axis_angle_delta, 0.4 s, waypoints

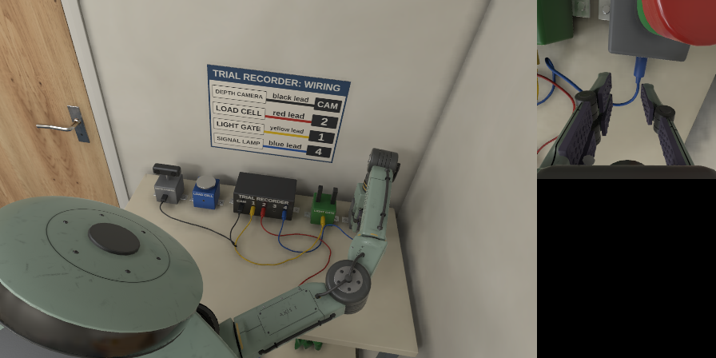R 868 -35 81, 1 -1 -100, 66 -75 1, 33. Base. Camera 63 -302 933, 58 47 -66, 67 -74 7

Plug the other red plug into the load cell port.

position: -7.3 0.4 0.9; rotation: 0.00 0.01 1.00 34.3; gripper: 3.3
base: 0.0 0.0 0.0
